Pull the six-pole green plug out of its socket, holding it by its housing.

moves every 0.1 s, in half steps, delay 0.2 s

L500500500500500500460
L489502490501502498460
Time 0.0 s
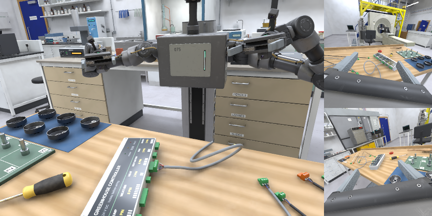C521 R435534465526507404404502474110e387557579 L561520405428507431433516572110e659554447

L475508473503506495460
L454514451504512493500
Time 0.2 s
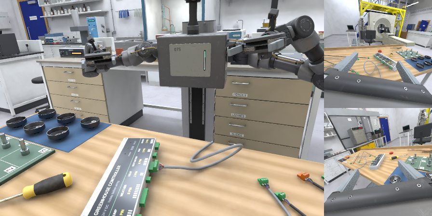C521 R435534465526507404404502474110e387557579 L561520405428507431433516572110e659554447

L437522435507518488460
L425528425509520486467
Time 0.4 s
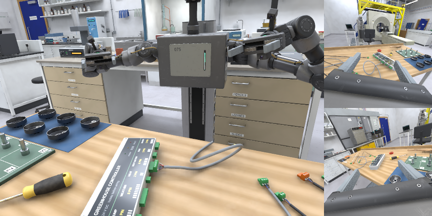C521 R435534465526507404404502474110e387557579 L558521402426509433435517574089e656554445

L422530424509520486500
L421534426507520486500
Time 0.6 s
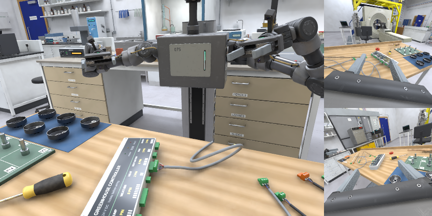C521 R435534465526507404404503474110e387557579 L551523395423514438441517579060e650556442

L423538428507522486500
L422542430509522486500
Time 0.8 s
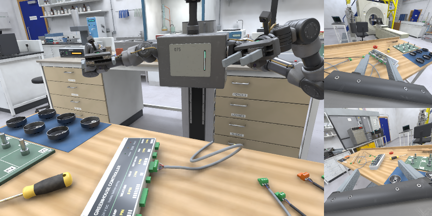C521 R435534465526507404404503474110e387557579 L542527386419521446449518584048e639557436

L422546432509520486500
L421552436509520486500
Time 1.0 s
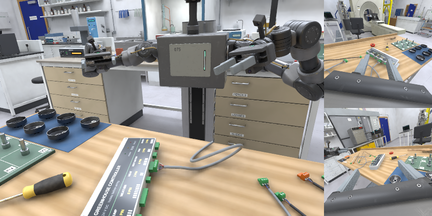C521 R435534465526507404404502474110e387557579 L536530381416525451454518587048e635556434

L424556440509520486500
L425562444508520484500
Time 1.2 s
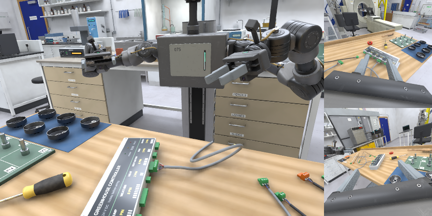C521 R435534465526507404404502474110e387557579 L528535374415531458461517591048e627554431

L428568447507520484500
L428576455507520484500
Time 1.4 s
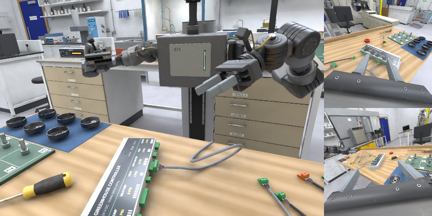C521 R435534465526507404404502474110e387557579 L519542367413537467471516594048e614549427

L430582463509520486500
L440574473507516488500
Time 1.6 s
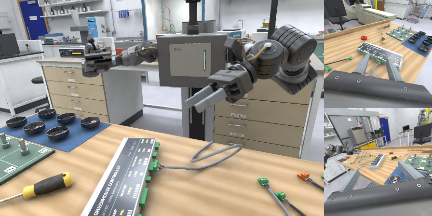C521 R435534465526507404404502474110e387557579 L514547364413541472477516596048e610547426

L457560483506512490500
L471548492504508491500e424454508
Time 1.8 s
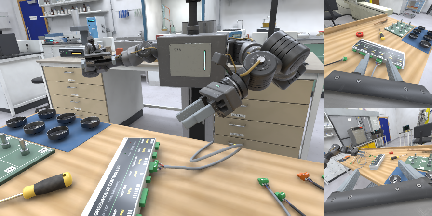C521 R435534465526507404404502474110e387557579 L507555361414546480484513598048e600541425

L476542495504508493500e421454515
L478542493503508493500
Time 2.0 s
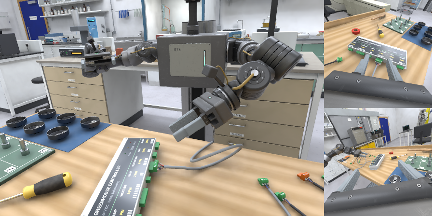C521 R435534465526507404404503474110e387557579 L502562360414549485489512599048e586534426

L477540491503508493500
L478544495502508491500
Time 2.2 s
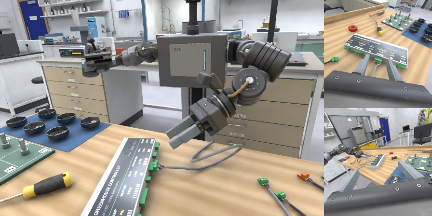C521 R435534465526507404404502474110e387557579 L500566359415551488492511599048e578530428

L484538500503508493500
L492528502
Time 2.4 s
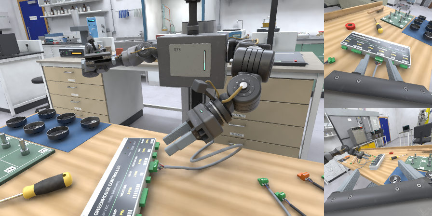C521 R435534465526507404404503474110e387557579 L498569359416553490494510599048e575530429

L496514501
L498506500500500500500
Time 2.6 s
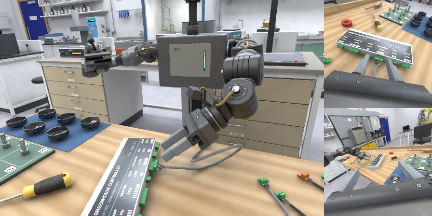C521 R435534465526507404404503474110e387557579 L497572359417555493497509600048e571531430

hold
hold
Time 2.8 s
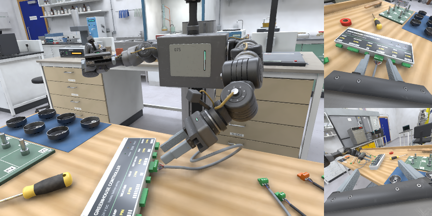C521 R435534465526507404404502474110e387557579 L497573359417555493497509600048e571532430

L500500500
hold
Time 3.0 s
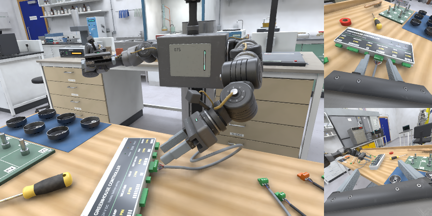C521 R435534465526507404404503474110e387557579 L497574359417555493498509600048e570533430

hold
L492514502
L486528501500502498500
L484536500
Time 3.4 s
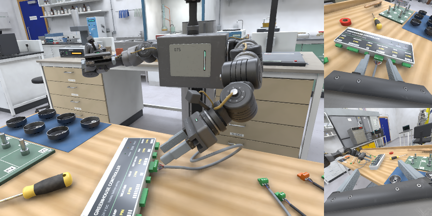C521 R435534465526507404404503474110e387557579 L496574359417555493498509600048e570533430

L484530500
L487520499
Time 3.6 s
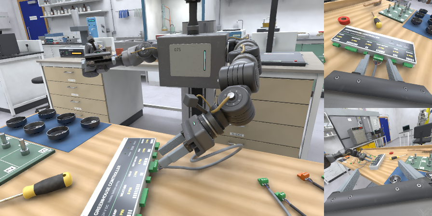C521 R435534465526507404404503474110e387557579 L494578359417556494499509600048e568536431

L490510500e500508500
L496506501e508502498
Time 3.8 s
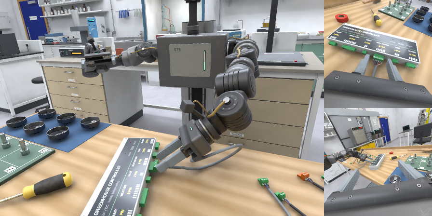C521 R435534465526507404404503474110e387557579 L493580359417556494499509600048e567537432

L498504500e511500495
Le510500498
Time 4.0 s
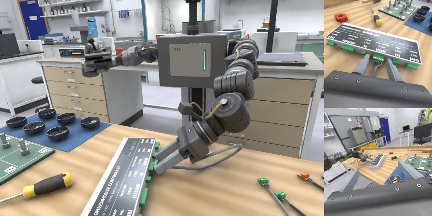C521 R435534465526507404404502474110e387557579 L492581359417556494499509600048e568538431

hold
hold
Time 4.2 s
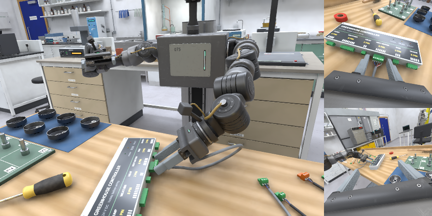C521 R435534465526507404404503474110e387557579 L492581359417556494499510600048e568538431

hold
L500500500500500500468
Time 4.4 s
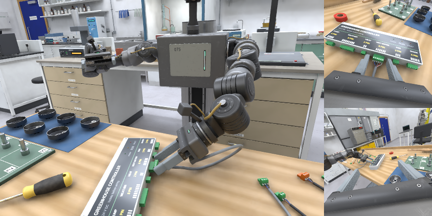C521 R435534465526507404404503474110e387557579 L492581359417556494499510600048e569538431

hold
L500500500
hold
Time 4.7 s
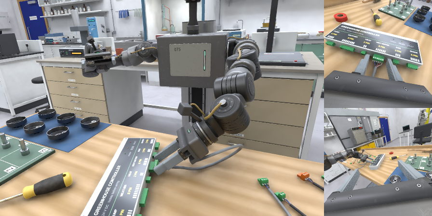C521 R435534465526507404404503474110e387557579 L492581359417556493499509600039e569538431

hold
hold
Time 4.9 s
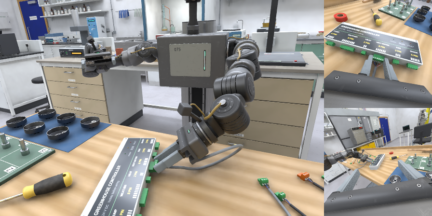C521 R435534465526507404404503474110e387557579 L492581359417556493498509600030e569538431

L504500499
L512500499
L518498498
L524498498
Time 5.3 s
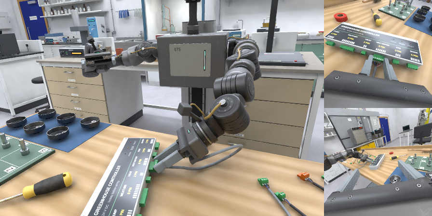C521 R435534465526507404404503474110e387557579 L492581359417556493499510600030e569538431

L530498497
L538498497
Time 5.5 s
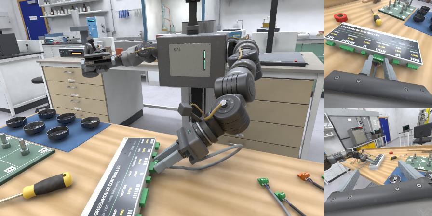C521 R435534465526507404404503474110e387557579 L492581359417555494499509600030e570538430

L542498494
L531500493
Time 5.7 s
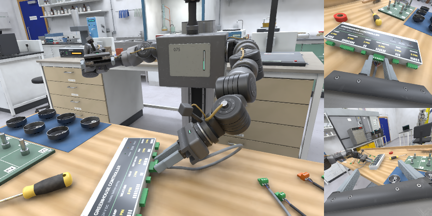C521 R435534465526507404404503474110e387557579 L494581360417555495500508600024e574537429

L514504497
L504500501
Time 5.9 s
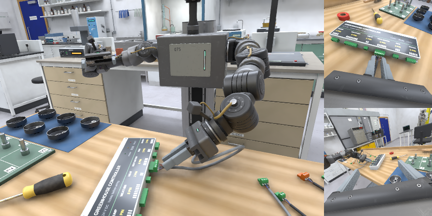C521 R436533465527507404404502473110e387557579 L499580359417555493498510600016e576536429

hold
L500498502
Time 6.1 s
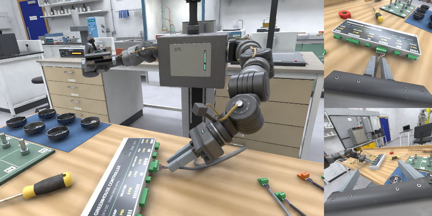C521 R435534465526507404404503474110e387557579 L500581358417556493498509600016e578536428

L502502500
hold
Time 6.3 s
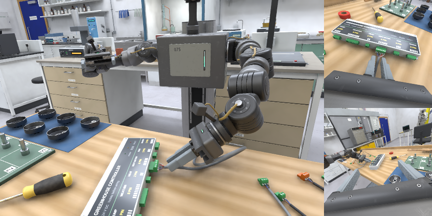C521 R435534465526507404404503474110e387557579 L500581358417556494499510600016e579536428

hold
hold
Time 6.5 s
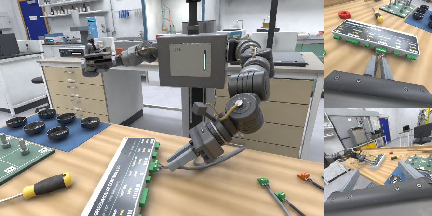C521 R435534465526507404404502474110e387557579 L500581358417556494499510600016e579536428

L500500500500500500529
L500500500
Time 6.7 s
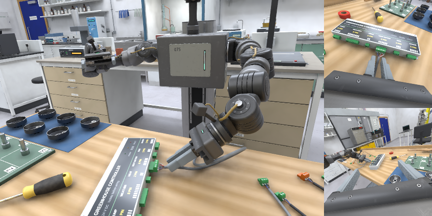C521 R435534465526507404404503474110e387557579 L500581358417556494499510600016e579536428

R500500500
hold
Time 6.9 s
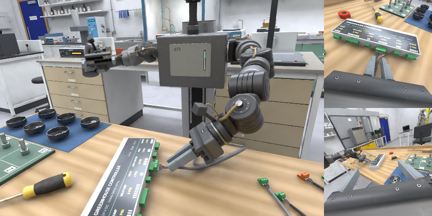C521 R435534465526507404404503474110e387557579 L500581358417556494499510600029e579536428

hold
hold
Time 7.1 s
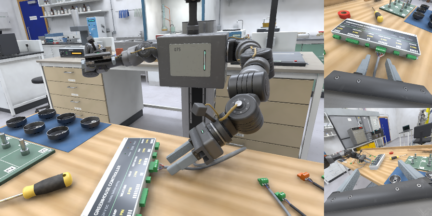C521 R435534465526507404404503474110e387557579 L500581358417556494499509600045e579536428

L498500500498502500500
L488500501487504499500
L478500503479508497500
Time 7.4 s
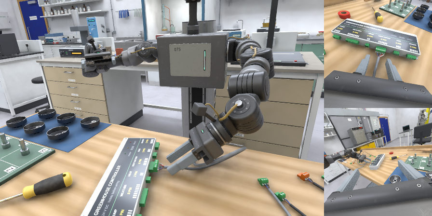C521 R435534465526507404404503474110e387557579 L500581358417556494499510600045e579536428

L472498504472510496500
L472498504470512497500
